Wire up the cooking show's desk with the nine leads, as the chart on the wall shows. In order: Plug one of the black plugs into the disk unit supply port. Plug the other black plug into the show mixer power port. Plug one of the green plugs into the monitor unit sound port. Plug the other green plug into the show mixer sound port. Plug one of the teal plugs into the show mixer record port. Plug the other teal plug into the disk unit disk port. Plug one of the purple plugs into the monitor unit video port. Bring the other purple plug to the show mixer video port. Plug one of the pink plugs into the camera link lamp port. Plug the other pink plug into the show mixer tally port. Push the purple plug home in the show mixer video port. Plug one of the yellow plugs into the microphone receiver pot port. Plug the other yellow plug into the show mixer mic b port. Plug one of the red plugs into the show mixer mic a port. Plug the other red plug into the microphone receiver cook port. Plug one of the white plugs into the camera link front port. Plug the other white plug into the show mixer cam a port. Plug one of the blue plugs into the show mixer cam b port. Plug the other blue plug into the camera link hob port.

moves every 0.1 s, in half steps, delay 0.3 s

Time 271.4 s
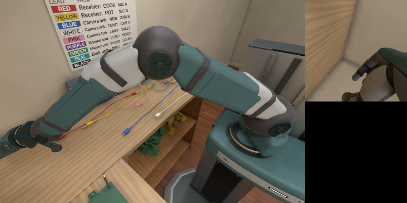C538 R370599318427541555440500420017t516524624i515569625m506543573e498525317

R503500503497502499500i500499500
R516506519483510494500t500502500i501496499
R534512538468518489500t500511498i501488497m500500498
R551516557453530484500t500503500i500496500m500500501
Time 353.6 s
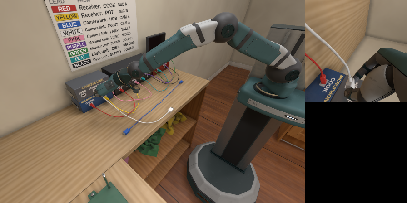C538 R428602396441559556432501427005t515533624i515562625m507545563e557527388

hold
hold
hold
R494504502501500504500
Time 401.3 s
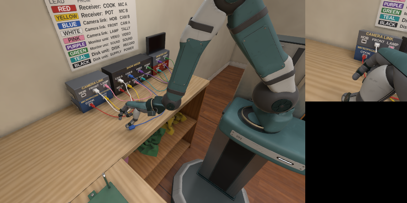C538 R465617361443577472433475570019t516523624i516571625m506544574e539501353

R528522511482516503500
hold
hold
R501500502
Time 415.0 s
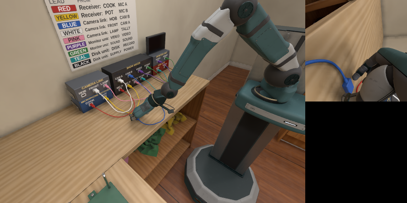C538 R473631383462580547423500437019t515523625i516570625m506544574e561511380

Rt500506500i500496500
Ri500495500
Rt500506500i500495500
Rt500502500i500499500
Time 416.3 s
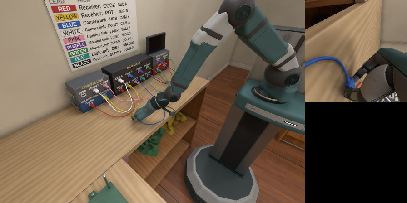C538 R474632383450570551429499430006t515532625i516564626m507544571e559514379

hold
hold
hold
R500500500t500508498i500492498m500500499
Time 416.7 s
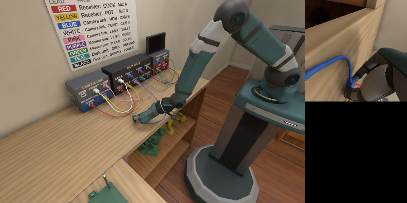C538 R474632383436555554435500424006t515532625i516563626m507544571e556517378

R500496500t500512496i501488496m500500497
R500474500t501514496i502487496
R498448501m500500497
R494420500m500500497
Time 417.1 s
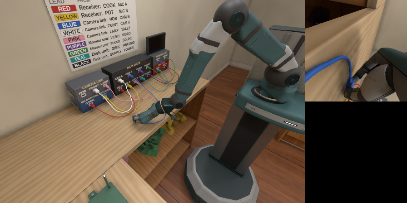C538 R474632383436554554435500424006t515532625i515563626m507544571e556517378

R489404500m500500497
R479398502
R469402504m500500497
R443424507499502498500
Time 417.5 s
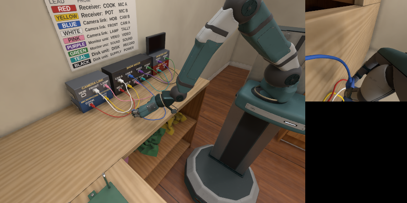C538 R473619383436554554435500424005t515533625i516563625m507544567e562510379

R419448508
R402476508499502498500
R396492509
R396498509498502501500
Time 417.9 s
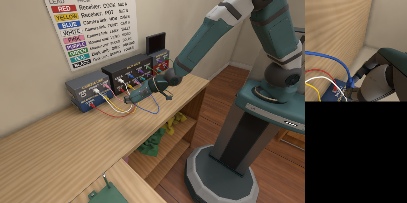C538 R463600384437555555435500424005t515533625i516563625m507544563e571501379

R396500509498502501500
R395502507500502500500
R397508506500502500500
R404528508
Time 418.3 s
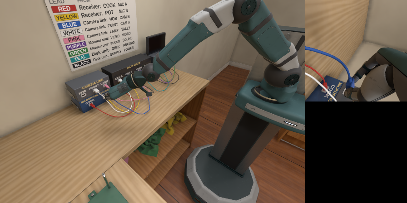C538 R441598386439556556433501426005t515533625i516563625m507544563e562510380

R418546511500502500500
R436538519500502500500
R455520522499504503500
R478506515499502503500
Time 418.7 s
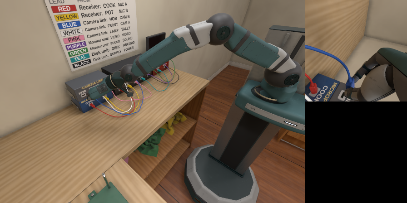C538 R420602388440557556432501427005t515533625i516563625m507544563e550527381

R493502505
hold
hold
hold
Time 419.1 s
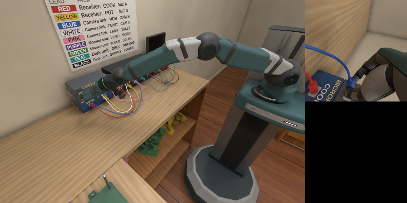C538 R412606392441557557431501428005t515533625i516563625m507544563e544541382

R495502504495504498500
R491504510490506497500
R491502510493506498500
R495500504
R496498501
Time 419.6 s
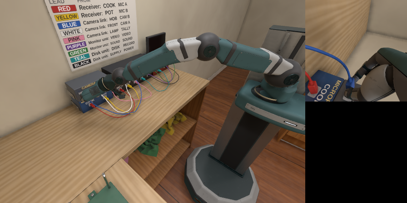C538 R412606392442558557430500429005t515533625i516563625m507544563e544542382

R496500501
R495502504
R495500504
R497500503501500504500
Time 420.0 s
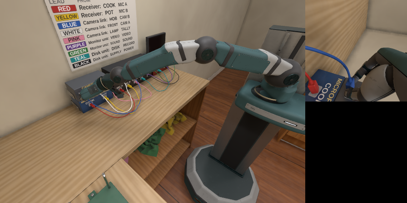C538 R410606394444560556428498430005t515533625i516563625m507544563e543545383

R499500503504498505500
R499500503507498506500
R499500503507498506500
R499502503507498506500
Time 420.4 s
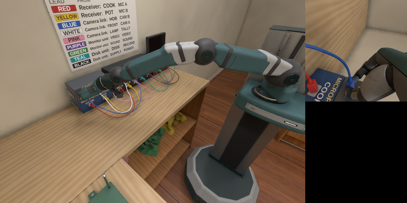C538 R410606394443560557428498430005t515533625i516563625m507544563e543546383

R499500503505498507500
R498500505
hold
R497500503501500502500
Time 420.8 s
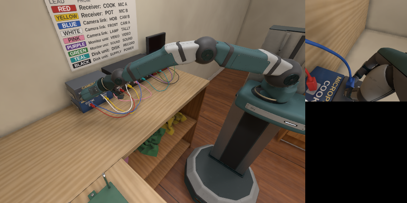C538 R410606395440555558430498429005t516533625i516563625m507544563e543545383

hold
hold
R494498507t501516495i502484495m500501500
R491496510t502526490i504475490
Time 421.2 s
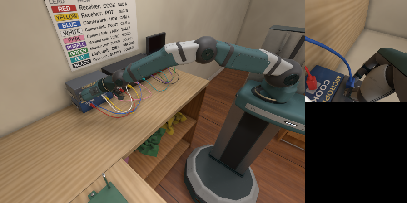C538 R410607395438553558430497428005t516533625i516563625m507544563e543545383

R491496510t503532485i506469485
R491498514500502500500t502532485
R490498517
R488500520
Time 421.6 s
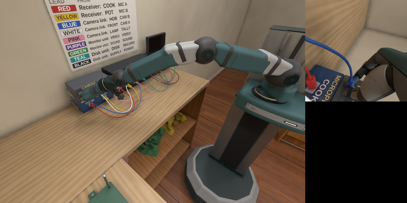C538 R409606395438553558430497429005t516533625i516562625m507545563e543545383

R487504520501502502500
R488508518
R489506515
R488508513
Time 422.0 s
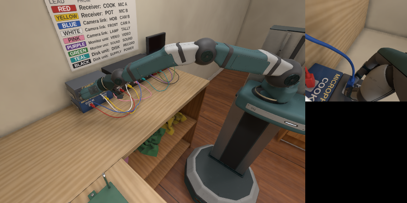C538 R408605396439553559430498429004t516534624i515562625m507545563e543547384

R491504510
R492502507
R497502503500500500500
R504502499
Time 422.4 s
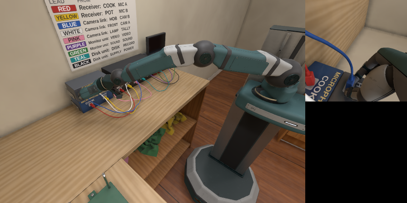C538 R407606397439553559430498429004t516534624i515562625m507545563e542549384

R504502499
R504502500500500500500
hold
hold
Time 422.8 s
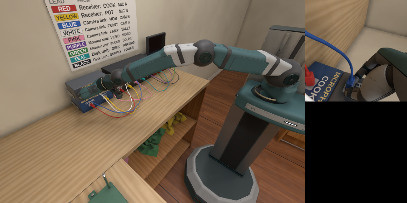C538 R408606397439553559430497429005t515533624i515562625m507545563e542548384

R503500501t504525490i504476490
Rt501509498i501492498
Rt500499500i500501500
Rt500497500i500503500
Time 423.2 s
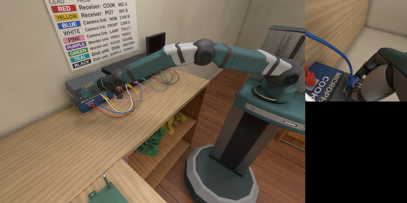C538 R408606397438552559430497429004t514534624i515562625m507545563e542547384

Rt500495500i500504500
Rt501491500i500507500m500498503
Rt501494500i500505500m500500506
Ri500501500m500500506
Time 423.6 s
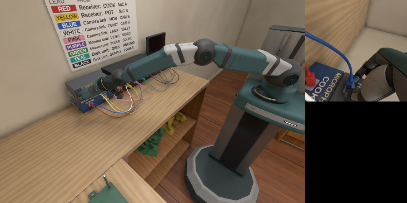C538 R408606397438553559430497429008t514531624i515565625m507545563e543547384

R503498497t500495500i500503500m499500506
R518486485500498500500t500487500i500511500m499499505
R533470470500496500500i500511500
R549452455500494500500m500500502
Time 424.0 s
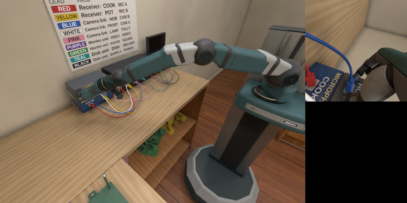C538 R408606396438553559430497429018t515524624i515570625m507544568e543547384

R559444447501492497500
R563444443500492485500
R565454442500492472500
R566472439500492461500
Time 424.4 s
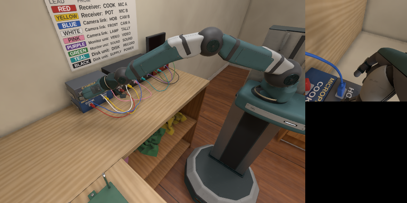C538 R414600390437552557432497427034t515512624i515581625m506544573e547534382

R568490437501490452500
R569498436504490449500
R566500438504490449500
R554500446503492458500
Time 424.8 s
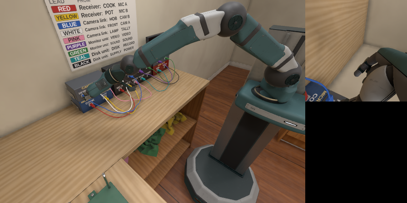C538 R429591378443562553437509423036t515511624i515581625m506544574e556518377

R538502461503494469500
R520500479
R508500493500500494500
hold
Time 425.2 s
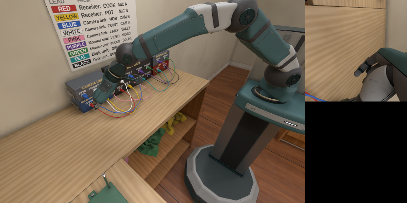C538 R443592365462577552450530419036t515511624i515581625m506544574e558515372

hold
hold
hold
hold
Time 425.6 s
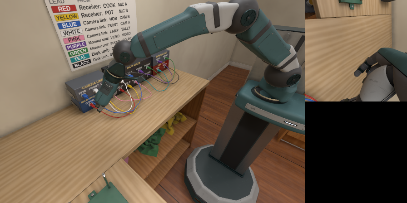C538 R446592362467579552453534419036t515511624i515581625m506544574e558515371

hold
hold
hold
hold
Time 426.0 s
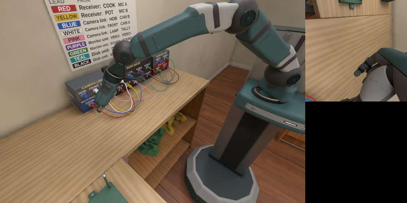C538 R446592362468579552453534419036t515511624i515581625m506544574e558515371

hold
hold
hold
hold
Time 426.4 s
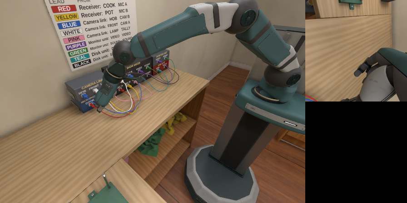C538 R446592362468579552453534419036t515511624i515581625m506544574e558515371

done
